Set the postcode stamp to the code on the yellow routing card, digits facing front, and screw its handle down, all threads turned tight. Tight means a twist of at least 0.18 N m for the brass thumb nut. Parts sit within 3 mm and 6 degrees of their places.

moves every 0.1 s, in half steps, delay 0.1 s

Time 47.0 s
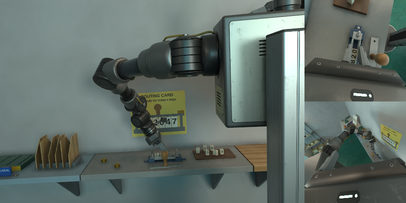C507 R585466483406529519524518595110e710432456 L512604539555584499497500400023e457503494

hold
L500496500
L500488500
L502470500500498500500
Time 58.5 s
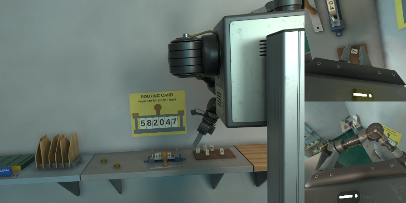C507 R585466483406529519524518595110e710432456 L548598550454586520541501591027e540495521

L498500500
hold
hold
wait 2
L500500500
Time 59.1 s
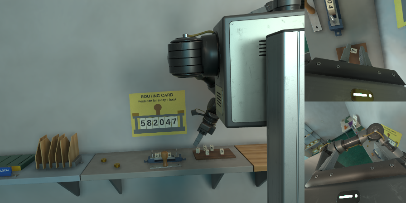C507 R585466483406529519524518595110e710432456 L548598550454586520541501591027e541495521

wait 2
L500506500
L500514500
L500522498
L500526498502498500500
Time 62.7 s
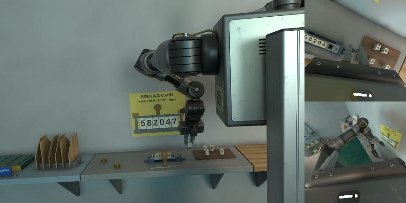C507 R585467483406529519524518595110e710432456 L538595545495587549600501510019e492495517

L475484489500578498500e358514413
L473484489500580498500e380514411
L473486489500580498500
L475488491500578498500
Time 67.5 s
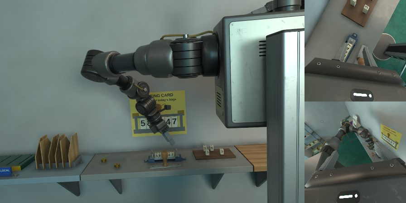C507 R585466483406529518524518595110e710432456 L516588532548586516532500405048e446495482

L472500451502422498500
L473500453502422498500
L473502453502426498500
L475502456502434498500
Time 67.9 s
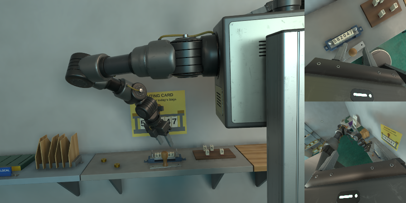C507 R585466483406529519524518595110e710432456 L510587522533585540577500437048e438499467

L480504468502450500500
L490504483500470500500
L495504494500486500500
hold
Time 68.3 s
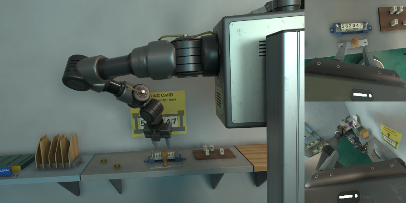C507 R584466483406529519524518595110e710432456 L506588515517585550595500469048e437500465

hold
hold
hold
hold
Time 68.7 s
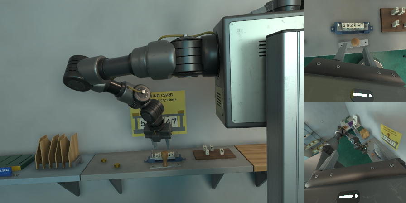C507 R584466483406529519524518595110e710432456 L506588515516585551596500471048e437500465

hold
L502510504
L505522510
L506532517
L506538521
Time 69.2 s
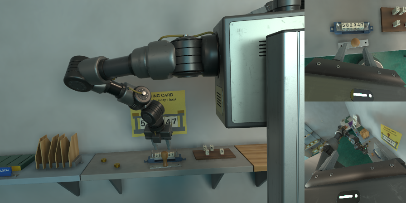C507 R585466483406529519524518595110e710432456 L506590516516585551596500471048e438501467

L506538521
L506534519
L506526515
L505520511
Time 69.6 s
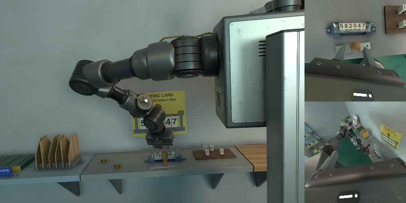C507 R585466483406529519524518595110e710432456 L507598521516585551596500471048e441505472

hold
hold
hold
L500500500500500500474
hold
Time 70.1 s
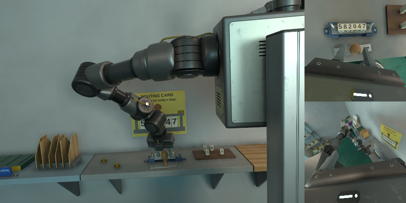C507 R585466483406529519524518595110e710432456 L508600522516585551596500471048e442507473

hold
hold
hold
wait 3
L500490500
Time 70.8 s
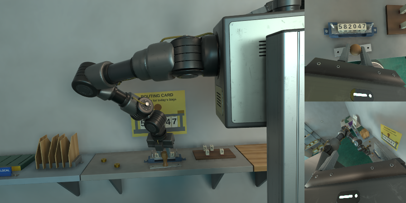C507 R585466483406529519524518595110e710432456 L508600522516585551596500471031e442507474

L500480500
L500462500
L500446500
L500434500
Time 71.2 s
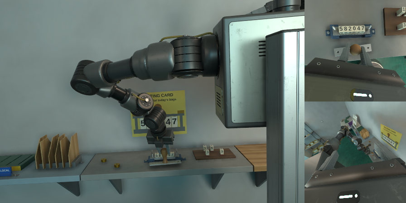C507 R584466483406529519524518595110e710432456 L508595522516585551596500470031e441505473

L501430506
L501436526500502500500
L501448546500504500500e510464519
Re500500500 L501468568500506500500e518474532
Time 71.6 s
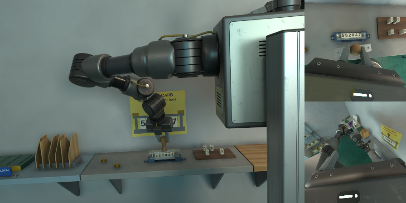C507 R584466483406529519524518595110e710432456 L508582525517585551595500469031e440498472

L503488578500508502500
L503510564
L501524542500504500500
L500524520
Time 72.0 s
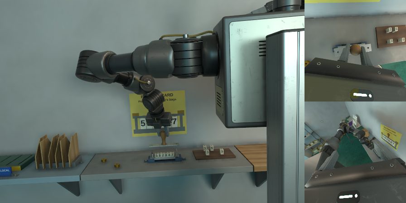C507 R585466484406529519525518595110e710432456 L509581539518585549594500465031e444495478

L499518506
L500510498
hold
hold
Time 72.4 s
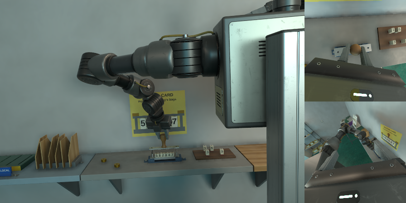C507 R584466483406529519524518595110e710432456 L509585540519585549594500465031e445497480

hold
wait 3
L500500500
L500506500
L502510500
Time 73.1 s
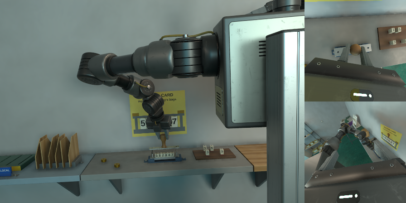C507 R584466483406529519524518595110e710432456 L509585541519585549594500465031e445497480

L502510500
L500510500
L500510500
L500510500
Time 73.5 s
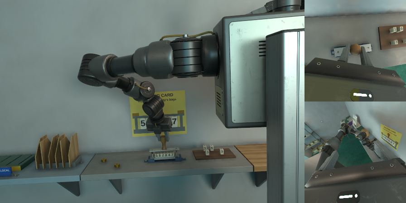C507 R584466483406529519524518595110e710432456 L509588541519585549594500465031e446498480

L500510500
L500510498
L500510498
L500508500
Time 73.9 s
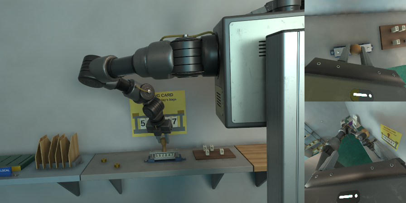C507 R585466483406529519524518595110e710432456 L509590541519585549594500465031e446500481

hold
hold
hold
L500502500500502500515
hold
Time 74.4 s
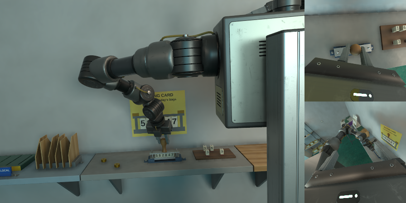C507 R585466483406529519524518595110e710432456 L509590541519585550594500465031e446500481

hold
hold
L502498500
L502490498
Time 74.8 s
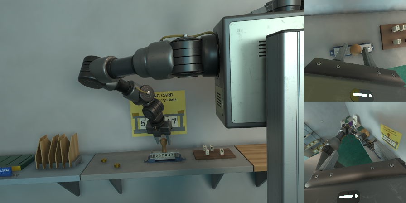C507 R584466483406529519524518595110e710432456 L508591541519585549593500464046e446501481

L500478498
L498458500
L496442502498496500497
L482440502494484503500e498462498
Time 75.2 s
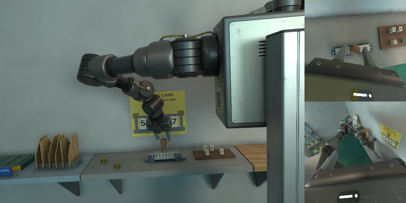C507 R584466483406529519524518595110e710432456 L508585541519585550593500464046e445499480

Re500500500 L460450504490470503500e502460504
L428474508486448504500e507468511
L402500509480430502500e512480515
L387516512476420501500
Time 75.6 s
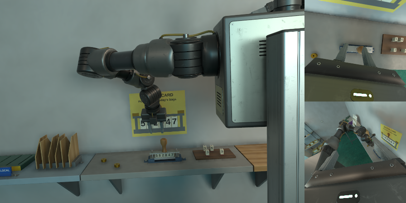C507 R585466483406529519524518595110e710432456 L498577542505589546600499490043e445492480

L382536511475418497500
L384546509477416494500
L384552509477416492500
L386552508479418488500
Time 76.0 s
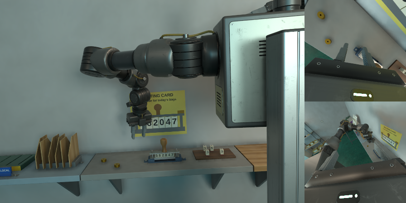C507 R585466483406529519524518595110e710432456 L475584544486595527588499547043e447491483

L386550508482418486500
L386550508486418483500e519528524
L390550510490420481500e526534531
L396546509492426481500e534542536
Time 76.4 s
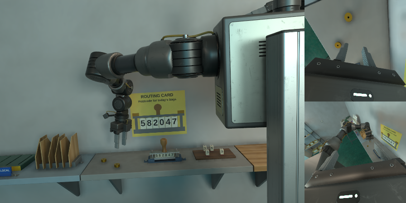C507 R585466483406529519524518595110e710432455 L451595546488599507548500588043e451496488

L408542508494434483500e549546543
L424534506496446486500
L444522506499460492500
L468510505502478496500
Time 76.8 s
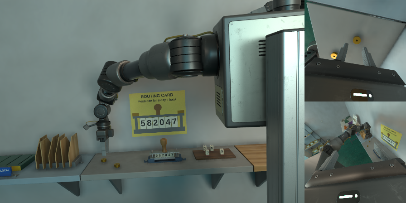C507 R584466483406529519525518595110e710432456 L434603548499600499506501600043e460506497

hold
hold
hold
hold
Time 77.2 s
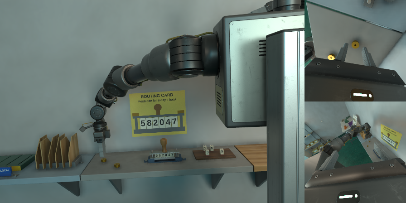C507 R585466483406529519524518595110e710432456 L431603548500600500499500600043e465511500

hold
L500500500
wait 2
L502510500
L504522502
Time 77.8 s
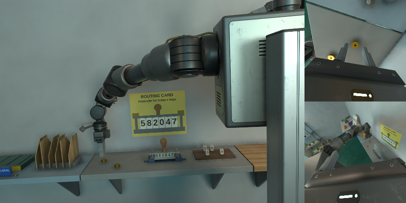C507 R585466483406529519524518595110e710432456 L431603549500600500499500600043e465511500

L504530502
L502532502
L500528500
L502520500
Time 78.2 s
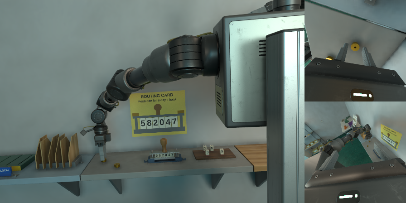C507 R585466483406529519524518595110e710432456 L432609549500600500499500600043e469516501

hold
hold
L500500500
L500500500500500500477
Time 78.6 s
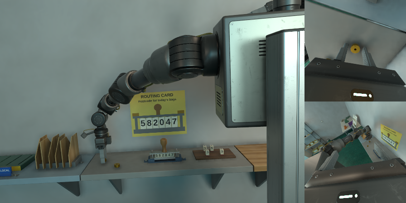C507 R584466483406529519524518595110e710432456 L432611549500600500499500600043e470519501

hold
hold
hold
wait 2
L504490500500496500490
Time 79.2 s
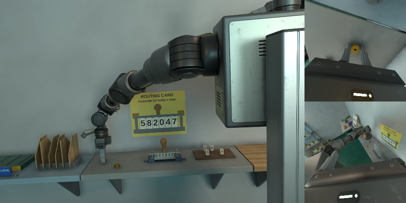C507 R584466483406529519524518595110e710432456 L432612549500600500499500600026e470519501

L512480499500488500500
L532470495500470500500
L551460490500454500500
L577452488500430500500
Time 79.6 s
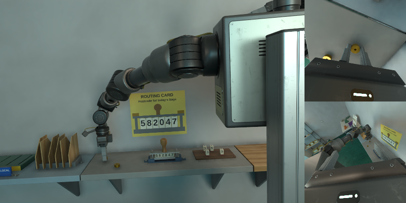C507 R585466484406529519524518595110e710432456 L435609548500600500489500599026e466514499

L599454485500410500500
L613460486500398498500
L617464485500394498500e482492482
L615470481498396498500
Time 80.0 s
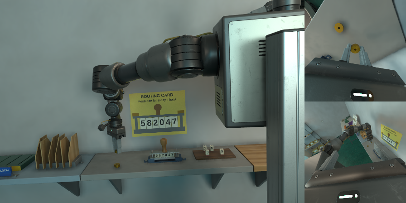C507 R584466483406529519524518595110e710432456 L454599546499600501436499576026e454508489

L617472483498396498500
L615476481500396498500e511498513
L611482482500398498500e519478526
L597494485498410498500e526470533
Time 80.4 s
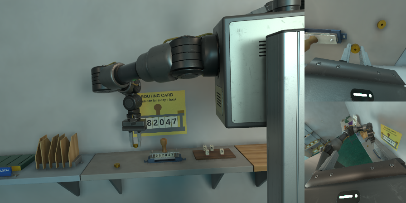C507 R584466483406529519524518595110e710432456 L477593542499600501401499513026e454508490

L575508488498432498500e525480529
L549518491498456498500e518494518
L522520496500480498500
L506516497
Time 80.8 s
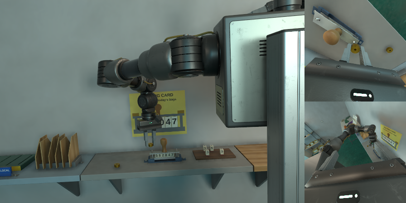C507 R585466483406529519524518595110e710432456 L493594540499600500407499463026e459504495

L498506498500498500500
hold
L502498500500500500500
L502500500
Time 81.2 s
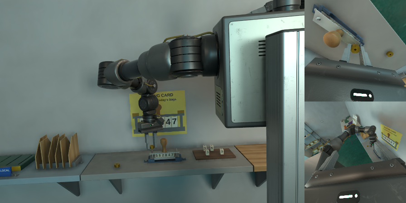C507 R584466483406529519524518595110e710432456 L493596540500600500408500460026e459505495

hold
hold
hold
hold
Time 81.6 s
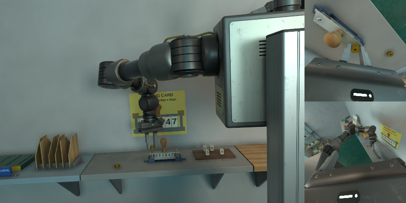C507 R585466483406529519524518595110e710432456 L493596540500600500408500460026e459505495

hold
hold
L500502500
L500506500
L500510500
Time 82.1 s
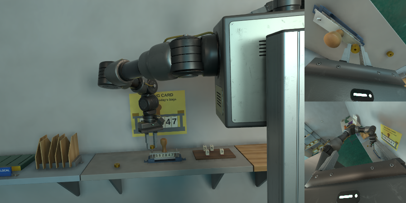C507 R585466483406529519524518595110e710432456 L493596540500600500408500460026e459505495

L500510500
L502510500
L502510500
L500510500
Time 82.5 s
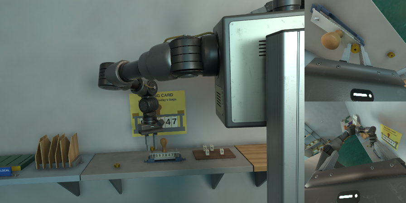C507 R584466483406529519524518595110e710432456 L493598540500600500408500460026e459506496

L500508500
L500506500
hold
hold
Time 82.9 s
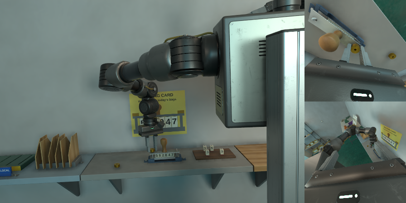C507 R584466483406529519524518595110e710432456 L493600540500600500408500460026e460507496

L500500500500548500500
L500500500500596500500
L500500500500618500500e503484506
L500500500500620500500
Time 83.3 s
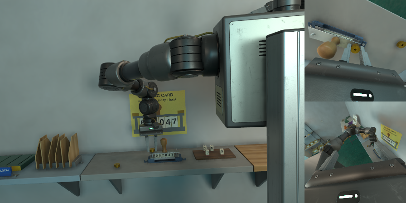C507 R585466483406529519524518595110e710432456 L493600540500600500400500502026e460506496

L500500500500620500500
L500500500500622500500
L500500500500620500500e505486508
L500500500500620500500
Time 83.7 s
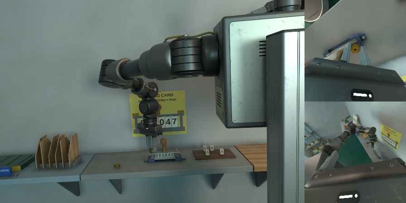C507 R585466483406529519524518595110e710432456 L493600540500600500437500577026e460504497

L500500500500620500500
L500500500500622500500e505484506
L500500500500620500500
L500500498500622500500
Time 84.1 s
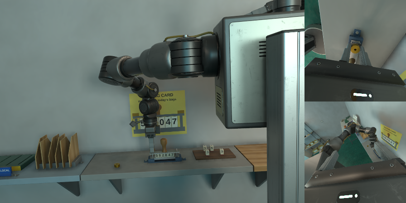C507 R585466483406529519524518595110e710432455 L493600540500600500517500598026e461500498

L500500498500620500500e507478507
L500500498500620500500
L500500500500622500500
L500500500500622500500
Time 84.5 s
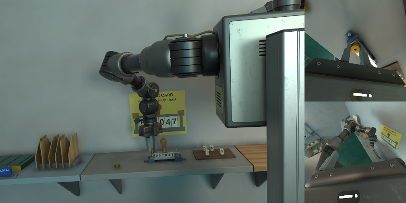C507 R585466483406529519524518595110e710432456 L493600539500600500586500551026e462496499

Re502500500 L500500500500622500500e502496502
L500500500500620500500
L500500500500620500500e500502500
L500500500500620500500
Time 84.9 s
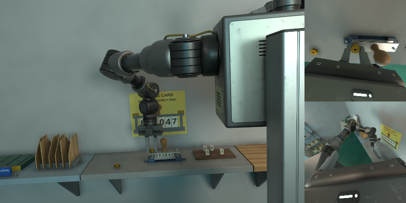C507 R584466483406529519524518595110e710432456 L493600539500600500595500468026e463495500

L500500500500622500500
L500500500500622500500e500502500
L500500500500622500500
L500500500500622500500e498506498
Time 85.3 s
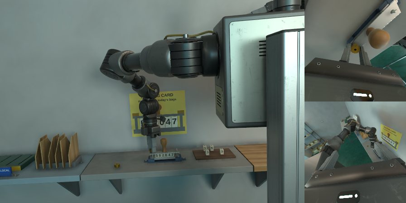C507 R585466483406529519524518595110e710432456 L493600539500600500538500408026e463494500

L500500500500622500500
L500500500500614500510
L500500500500574500508
hold
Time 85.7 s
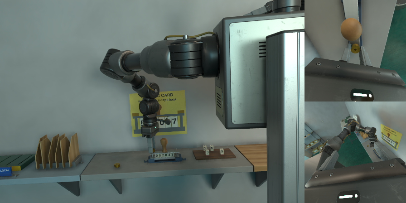C507 R585466483406529519524518595110e710432455 L493600540500600500458500409026e463494500

hold
L500500500500500500500
hold
hold
L500500498500452500500
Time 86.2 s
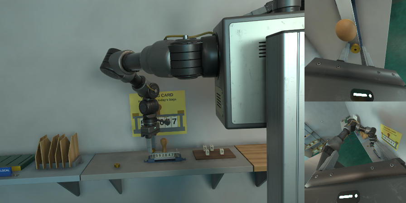C507 R584466483406529519524518595110e710432455 L493600540500600500453500412034e464494500

L500500498500402500500
L500500500500378500500
L500500500500376500500
L500500500500378500500
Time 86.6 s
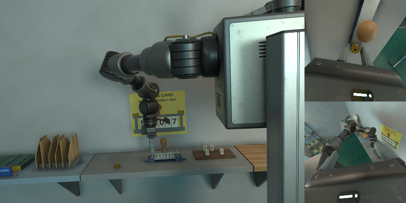C507 R584466483406529519524518595110e710432455 L493600540500600500517500401034e462496499

L500500500500380500500
L500500500500378500500e498514498
L500500500500378500500
L500500500500376500500
